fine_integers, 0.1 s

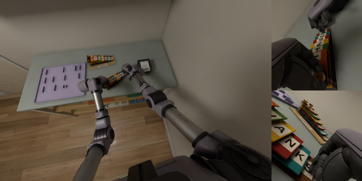R 721 -54 16, 30 20 -93, 78 51 35, 0, tips 21 44 80, 20 37 120, 5 43 75, -11 40 66, -27 37 60. L 595 131 77, 0 0 -100, -76 65 0, 20, tips 15 -28 125, 22 -62 126, 5 -62 126, -11 -40 66, -27 -38 59. Base. Head -17 69. Camera 214 -16 785, 35 -11 -93, -29 -96 0
72132,-5409,1571,13933,25811,4747,0,2102,4416,8034,1962,3748,11983,500,4322,7455,-1129,3993,6618,-2699,3738,5955,59522,13109,7674,-13143,28508,-25,1957,1546,-2766,12482,2179,-6217,12560,500,-6229,12568,-1130,-3993,6575,-2706,-3769,5941,0,0,0,-2988,12014

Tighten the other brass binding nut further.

71731,-5410,927,13925,25830,4693,0,2054,4423,8073,1962,4148,12183,500,4352,7476,-1112,3995,6609,-2694,3740,5947,59421,13148,7661,-13021,28565,-19,391,1546,-3666,12282,2190,-5823,12542,500,-5929,12468,-1132,-3999,6577,-2708,-3769,5950,5,4,0,-2963,12008
